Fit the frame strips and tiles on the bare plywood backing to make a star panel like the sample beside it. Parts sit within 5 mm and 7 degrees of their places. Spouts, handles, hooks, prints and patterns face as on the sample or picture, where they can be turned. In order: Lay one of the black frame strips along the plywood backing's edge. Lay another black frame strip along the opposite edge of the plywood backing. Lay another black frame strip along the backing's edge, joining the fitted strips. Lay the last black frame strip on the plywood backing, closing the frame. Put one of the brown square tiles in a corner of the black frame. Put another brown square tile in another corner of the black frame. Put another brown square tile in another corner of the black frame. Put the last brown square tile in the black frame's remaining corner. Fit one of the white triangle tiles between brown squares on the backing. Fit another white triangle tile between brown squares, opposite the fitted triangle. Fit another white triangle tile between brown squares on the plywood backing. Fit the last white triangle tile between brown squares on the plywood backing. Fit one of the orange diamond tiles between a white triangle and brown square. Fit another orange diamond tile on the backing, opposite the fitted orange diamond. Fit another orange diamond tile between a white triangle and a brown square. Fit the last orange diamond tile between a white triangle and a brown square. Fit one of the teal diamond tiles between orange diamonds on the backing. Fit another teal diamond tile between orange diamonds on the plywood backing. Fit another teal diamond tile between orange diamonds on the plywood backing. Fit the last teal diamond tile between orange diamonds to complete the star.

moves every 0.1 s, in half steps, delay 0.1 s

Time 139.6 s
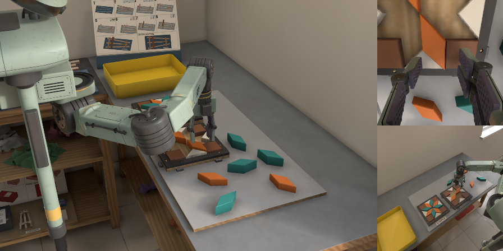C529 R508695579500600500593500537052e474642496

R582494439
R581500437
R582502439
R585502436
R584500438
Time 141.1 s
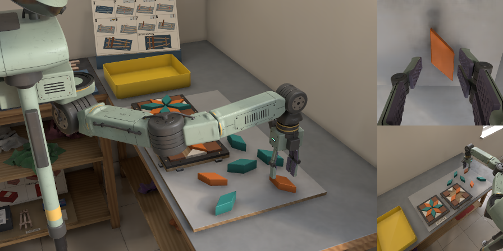C529 R568700535499600501593500537052e483649505

hold
hold
R501506501
R501514501
R501520501
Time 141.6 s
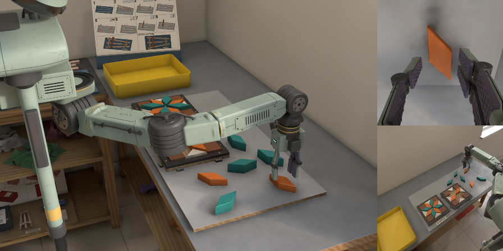C529 R569701535500600500593500537052e484649505

R500520500500502500490
R500516500
R500510500500500500500
hold
hold
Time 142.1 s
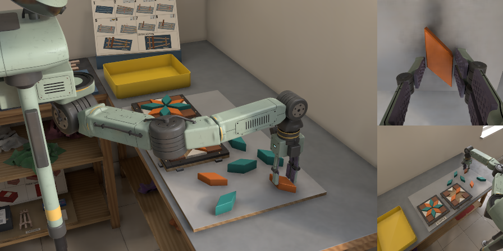C529 R569706535500600500593500537042e484651505

R500500500500500500487
hold
hold
hold
hold
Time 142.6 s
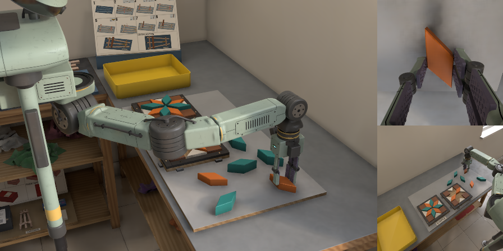C529 R569706535500600500593500537038e484651505

hold
hold
hold
R500490500
R499478501
R490460507500506500500
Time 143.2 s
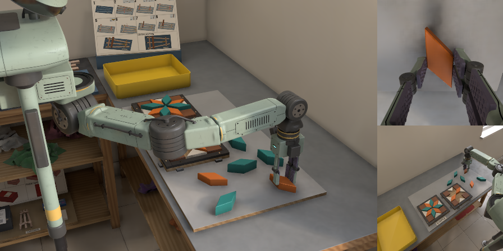C529 R569705535500600500593500537037e484651505

R478448512500512500500
R461448522500520500500
R445458534500530500500
R434472538500536500500
R431486541501536501500
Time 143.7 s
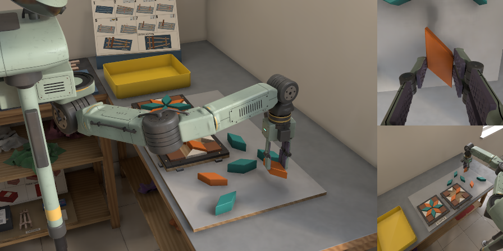C529 R561693540501600500597499522037e479645501

R430494542503538503500
R430498542500538503500e481502479
R430500542500538503500e483502481
R431502541501536501500e482496484
R430502542501538501500e480490483
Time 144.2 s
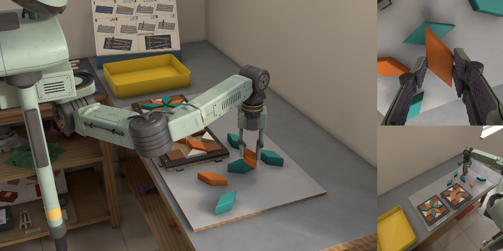C529 R540691552500600499599500484037e472642493

R431500541501538501500
R430500542501538501500
R430500542501538501500
R430500542501536501500
R431500541500536500500
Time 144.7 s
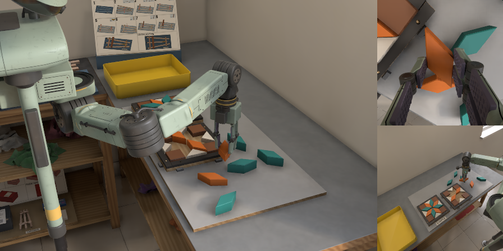C529 R523692561500600500589500454037e468639490

R430500542500538500500
R431500541501538501500
R431500541501536501500
R431500541501536501500
R431500543501538501500
